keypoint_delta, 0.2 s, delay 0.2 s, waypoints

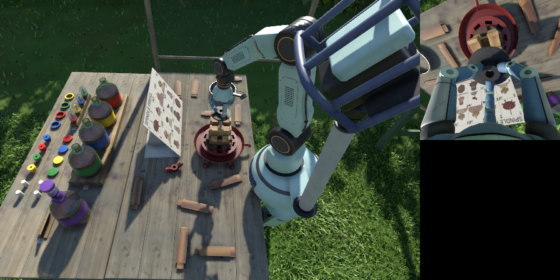R 75 866 837, 0 100 -1, -75 -1 -66, 29, tips 0 -22 145, 19 12 145, -20 11 145. Base. Camera 1165, 2 79 61, 100 -3 0

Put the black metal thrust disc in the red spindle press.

R502508503490499492510501512t500521489i473486483m528486483 B499499500
